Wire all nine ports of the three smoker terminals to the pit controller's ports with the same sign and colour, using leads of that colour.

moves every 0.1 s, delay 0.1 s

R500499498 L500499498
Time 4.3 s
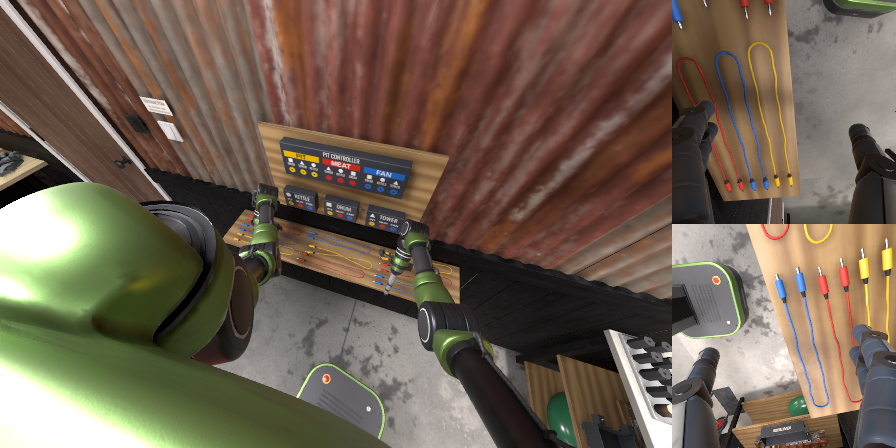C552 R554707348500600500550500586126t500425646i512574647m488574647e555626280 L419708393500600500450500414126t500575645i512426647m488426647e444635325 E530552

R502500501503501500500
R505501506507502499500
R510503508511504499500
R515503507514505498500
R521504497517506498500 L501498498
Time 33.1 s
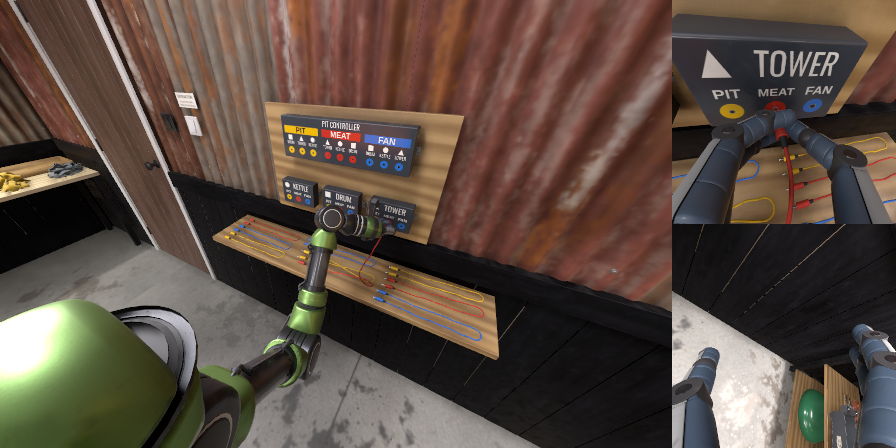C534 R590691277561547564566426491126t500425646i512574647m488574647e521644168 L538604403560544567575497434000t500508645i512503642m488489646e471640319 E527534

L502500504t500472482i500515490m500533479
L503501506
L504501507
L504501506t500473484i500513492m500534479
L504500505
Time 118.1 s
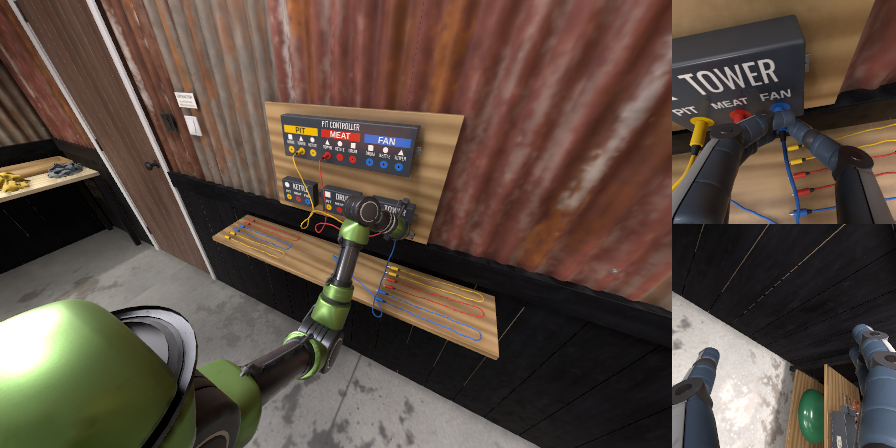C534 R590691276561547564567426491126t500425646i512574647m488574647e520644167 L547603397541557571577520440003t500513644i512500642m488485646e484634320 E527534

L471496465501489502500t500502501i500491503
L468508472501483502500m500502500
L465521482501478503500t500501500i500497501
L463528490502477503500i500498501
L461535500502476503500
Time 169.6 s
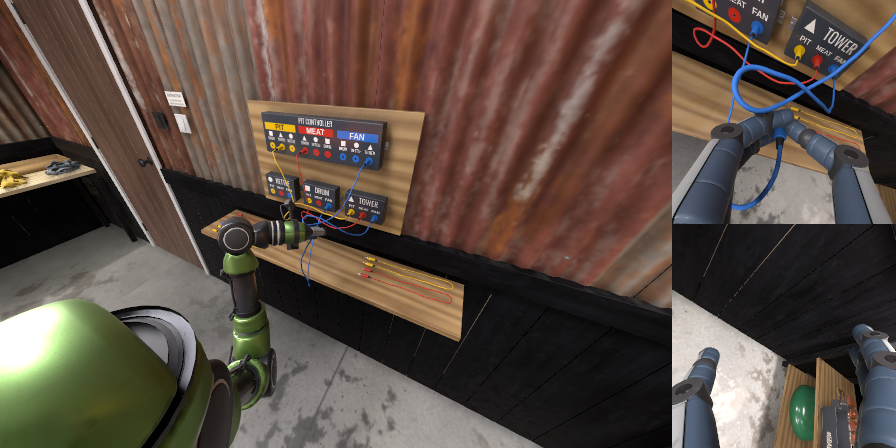C534 R590691277561547564566426491126t500425646i512574647m488574647e521644168 L481593383548553571588467465000t500508644i512501643m488488647e445647312 E527534

L497432514503512495500
L501437521503511496500t500488494i500504498m500515494
L507444529504509498500t500485492i500507497m500518492
L514456538505507501500t500482490i500509495m500520491
L520467544505505503500t500480489i500511495m500522490
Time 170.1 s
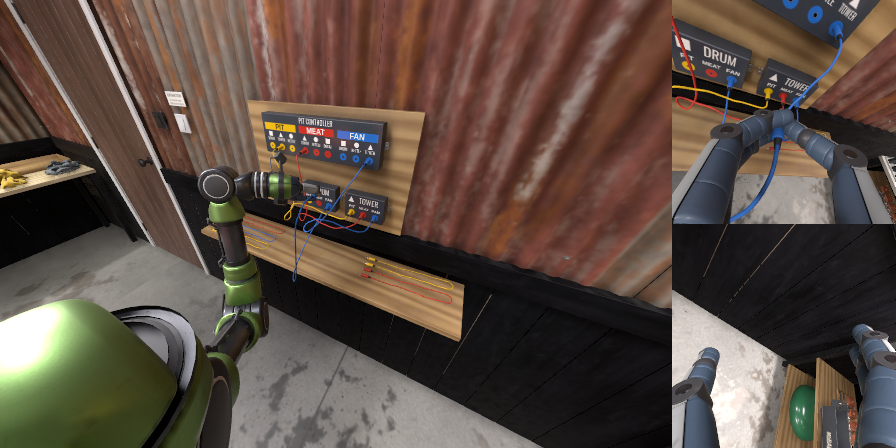C534 R590691277561547564566426491126t500425646i512574647m488574647e521644168 L481565392562546563578463450000t500507643i512501643m488486647e439626335 E527534

L524478548506503504500t500478487i500512493m500525488
L525485549506501505500t500476485i500514492m500527486
L525490548506500506500
L525492546505500506500
L522494539504500505500
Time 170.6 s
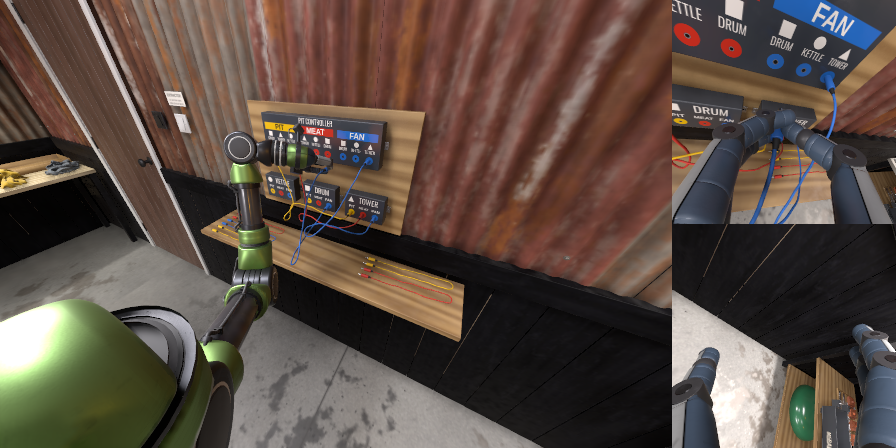C534 R590691276561547564566426491126t500425646i512574647m488574647e521644167 L492555414563546563577473443000t500505643i512502642m488486647e447608347 E527534

L517496531504500504500
L510498518
Lt500479487i500511493m500526487
Lt500485491i500507496m500521490
Lt500490496i500503499m500517493
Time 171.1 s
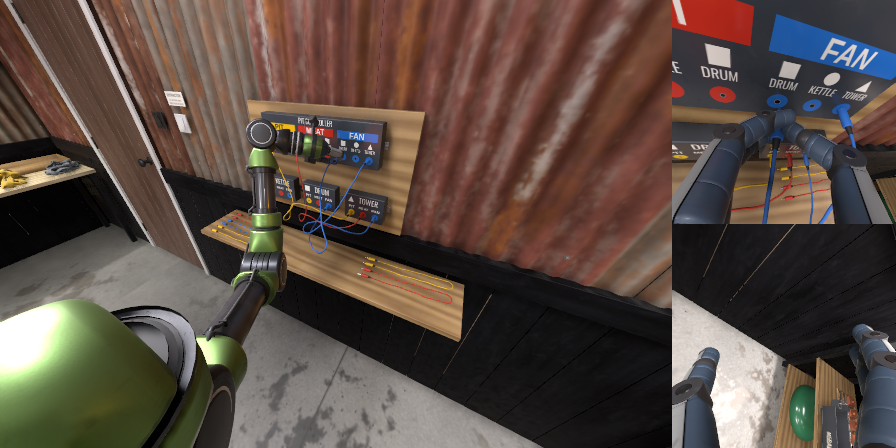C534 R590691276561547564566426491126t500425646i512574647m488574647e521644167 L497554425561546565578478442000t500505643i512502642m488486647e450603350 E527534

Lt500492497i500501500m500515494
Li500502499
Lt500490495
L501499498
L501498498
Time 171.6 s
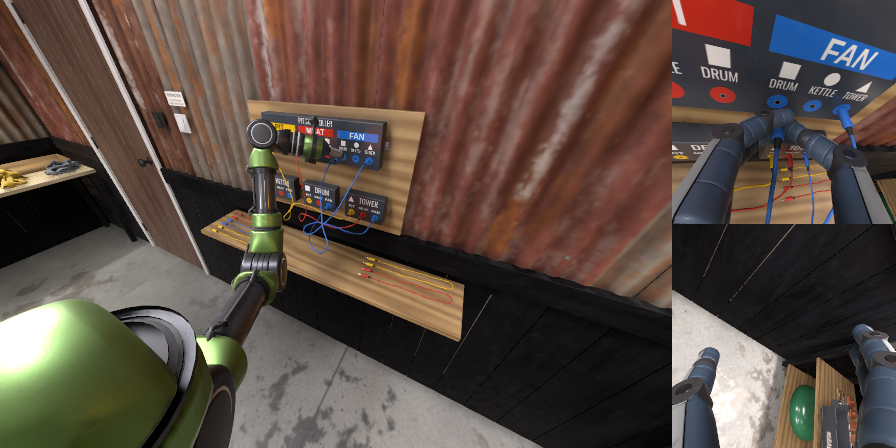C534 R590691276561547564566426491126t500425646i512574647m488574647e521644167 L497554425561546565578478442000t500507644i512501643m488486647e450603350 E527534

hold
hold
L501499498
hold
hold
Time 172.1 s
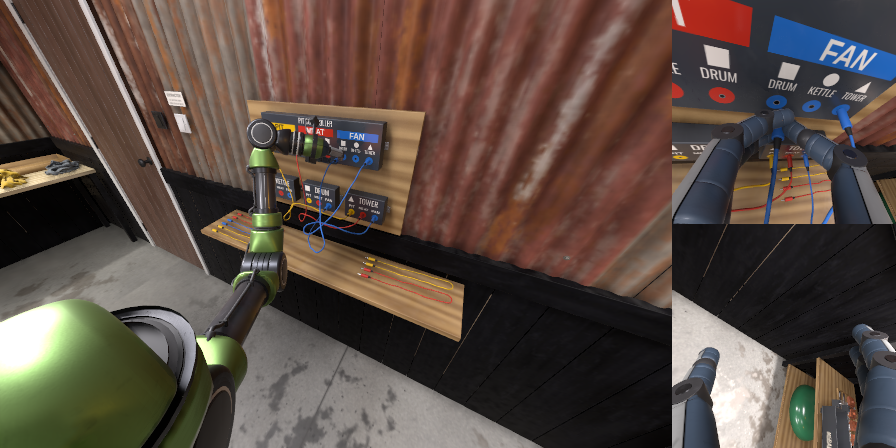C534 R590691276561547564566426491126t500425646i512574647m488574647e521644167 L497554425561546565578478442000t500507643i512501643m488486647e450603350 E527534

hold
hold
hold
L501499499500498500500
L501498499499495500500
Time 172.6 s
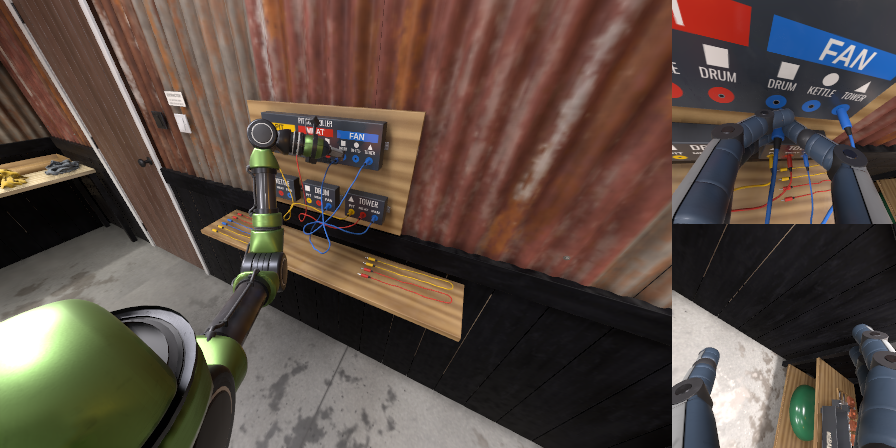C534 R590691276561547564566426491126t500425646i512574647m488574647e521644167 L497554425561546565578478442000t500507643i512501643m488486647e451603350 E527534

L502498499499493501500
L502498499499493501500
L502499500499493501500
L502499500499493500500
L502499500499492500500
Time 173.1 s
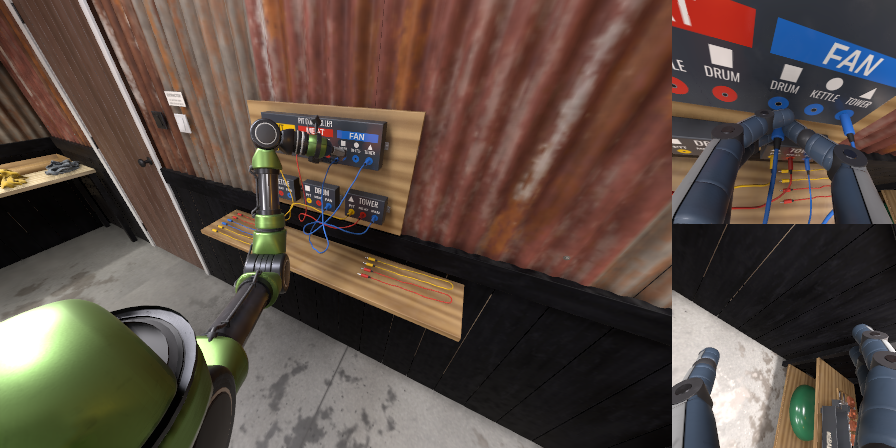C534 R590691276561547564566426491126t500425646i512574647m488574647e521644167 L498554425555547569583478449000t500507643i512501643m488486647e452604349 E527534

L502498500500493500500
L502498500500495501500
L502499501
L502499502
L502499503
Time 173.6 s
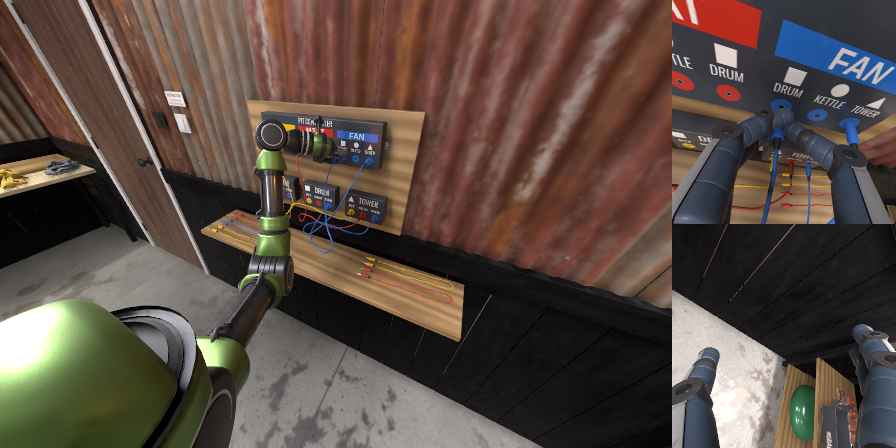C534 R590691276561547564566426491126t500425646i512574647m488574647e521644167 L498554426548548573587478457000t500507643i512501643m488486647e455605349 E527534

L503498503
L503499502
L502499502t500489495i500504498m500516494
Lt500486493i500506497m500518492
Lt500483491i500508496m500520491
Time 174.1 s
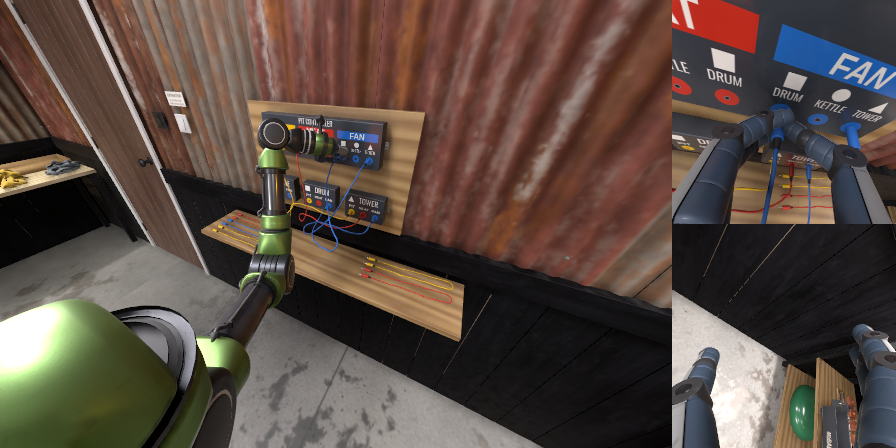C534 R590691277561547564566426491126t500425646i512574647m488574647e521644168 L499553428548548573588479457000t500506643i512501643m488486647e455604350 E527534

Lt500481489i500510494m500523489
Lt500478487i500512493m500525488
Lt500476485i500514492m500527486
hold
Lt500477486
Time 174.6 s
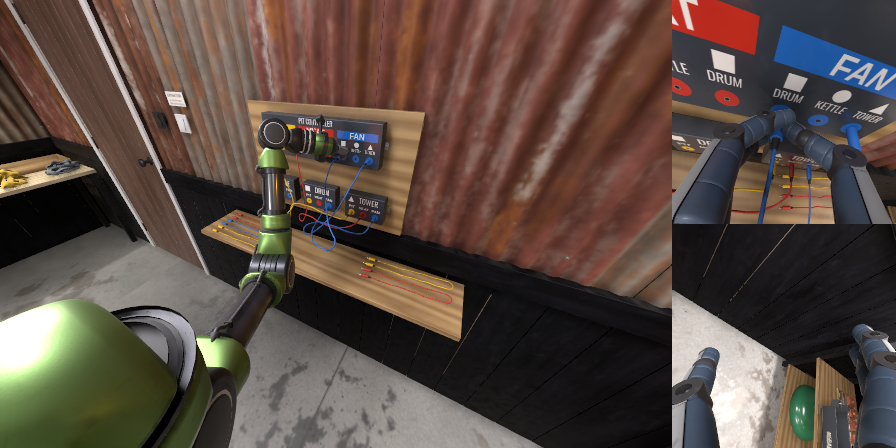C534 R590691277561547564566426491126t500425646i512574647m488574647e521644168 L499554428548548573588479457000t500505643i512502642m488486647e455604350 E527534

Lt500478486
hold
Lt500475484i500514491m500530485
L504500502t500474482i500516490m500531483
L507501504m500532483
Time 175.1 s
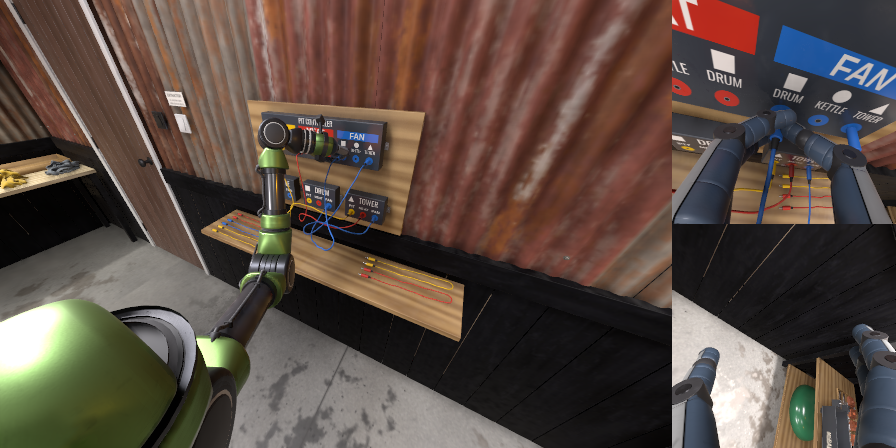C534 R590691277561547564566426491126t500425646i512574647m488574647e521644168 L499554428548548573588479457000t500505642i512503642m488486647e455604350 E527534

L508501505
L507501505
L506501505
L506501506
hold
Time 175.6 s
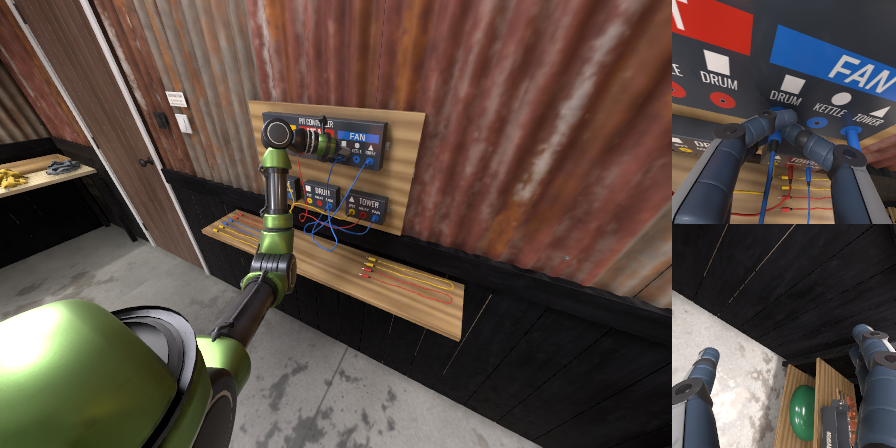C534 R591691277561547564566426491126t500425646i512574647m488574647e521645168 L501554429548549573588479457000t500503641i512503642m488486647e457603350 E527534

L505501506t500477486m500533482
Lt500477485m500531483
L504501505
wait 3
L503500506
hold
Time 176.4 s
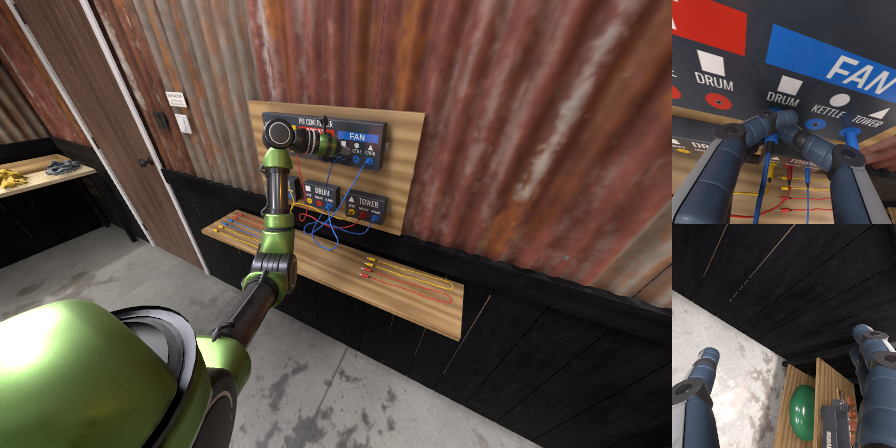C534 R591691277561547564566426491126t500425646i512574647m488574647e521645168 L501554430548549573588479457000t500501639i512504641m488486647e457603351 E527534

L503499506
hold
L503499507
L503500507
L503501506
hold
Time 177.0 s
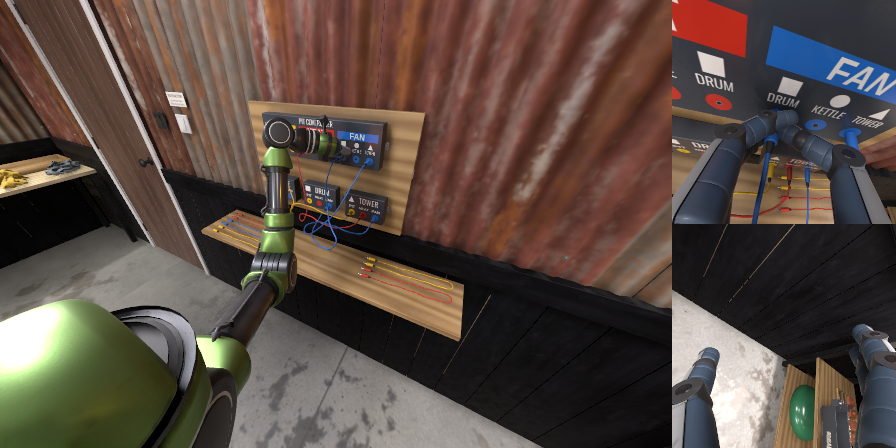C534 R591691277561547564566426491126t500425646i512574647m488574647e521645168 L501554430548549573588478457000t500501639i512504641m488486647e457603351 E527534

L504501506
L504500506
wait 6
L502499506
L502499507
L501498507
hold
L501497507
L500498507
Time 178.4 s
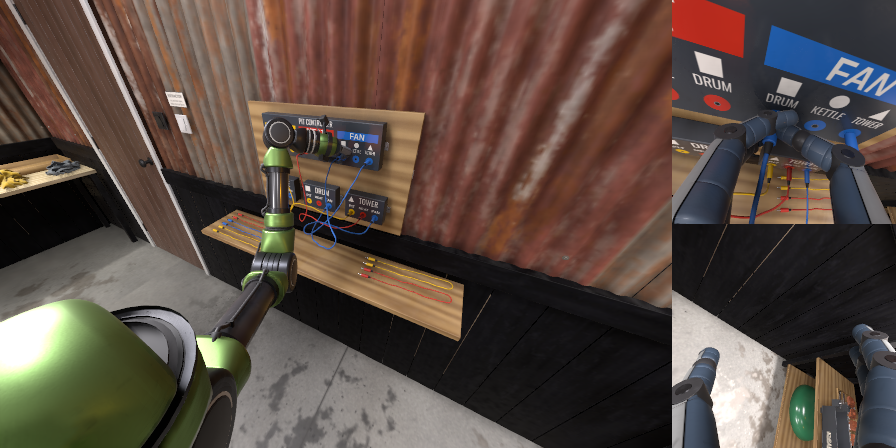C534 R590691277561547564566426491126t500425646i512574647m488574647e521645168 L501554430548549573588478457000t500500639i512504641m488486647e457603351 E527534

L500499507
L501500507
L502501507
L503500506
hold
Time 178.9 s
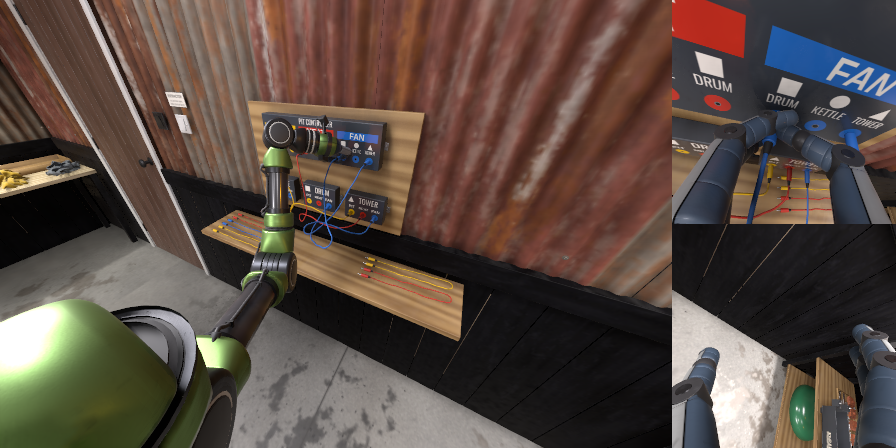C534 R591691277561547564566426491126t500425646i512574647m488574647e521645168 L502554430548549573588478457000t500500639i512504641m488486647e457603351 E527534

L503499506
L502498506
hold
L501499507
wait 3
L499499502500500500500
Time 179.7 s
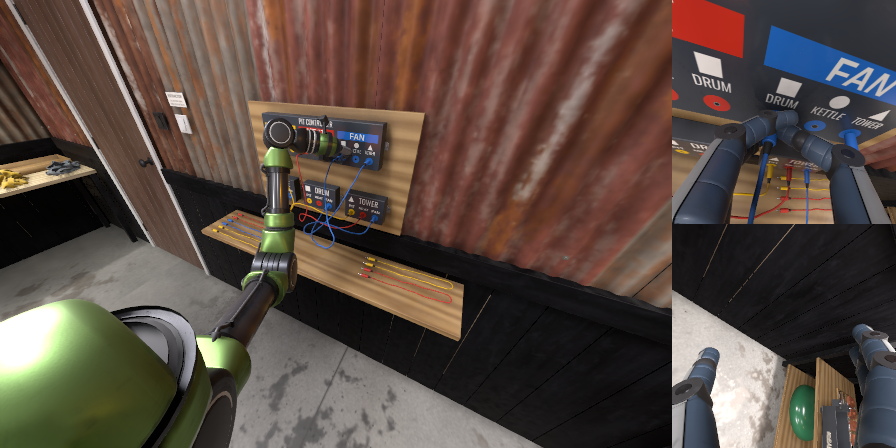C534 R590691277561547564566426491126t500425646i512574647m488574647e521645168 L502554430548549573588478457000t500500639i512504641m488487647e457603351 E527534

L498498501501500500500
L497497500
L496496499
L496496499
hold
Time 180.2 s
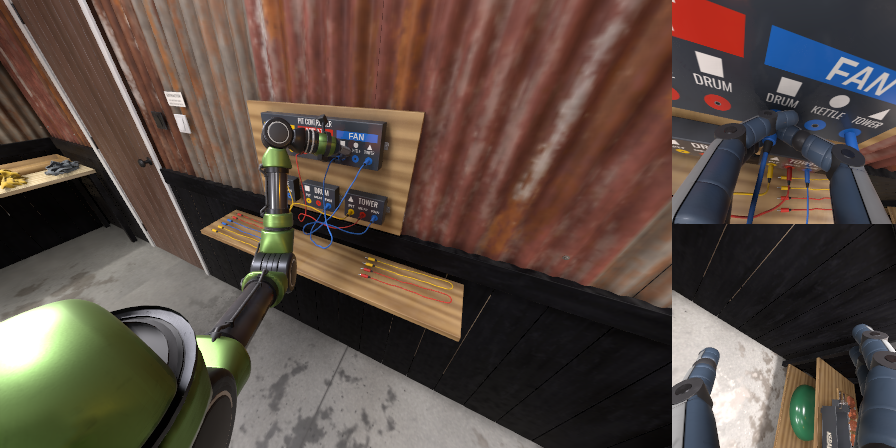C534 R590691277561547564567426491126t500425646i512574647m488574647e520644168 L501554429548549573588478457000t500500639i512504641m488491645e456603350 E527534

hold
Li500515491m500518490
Lt500480487i500514491m500519489
hold
hold
